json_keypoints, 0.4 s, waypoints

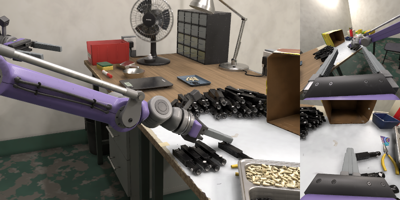R 825 -101 766, 90 -9 -43, -10 -100 0, 0. L 381 217 990, 74 -67 -7, -67 -74 -10, 80. Camera 322 -815 1172, 33 89 -32, 94 -35 0
{"right": {"points": [717.8, -90.4, 818.3, 826.4, -91.1, 766.2, 824.4, -111.0, 766.2]}, "left": {"points": [291.5, 296.6, 998.3, 347.1, 179.8, 985.2, 414.1, 253.5, 994.8]}}

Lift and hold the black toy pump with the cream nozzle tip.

{"right": {"points": [714.6, -88.0, 847.4, 825.8, -76.2, 794.5, 815.0, -135.1, 792.5]}, "left": {"points": [291.7, 296.5, 998.4, 347.3, 179.8, 985.2, 414.3, 253.4, 994.8]}}
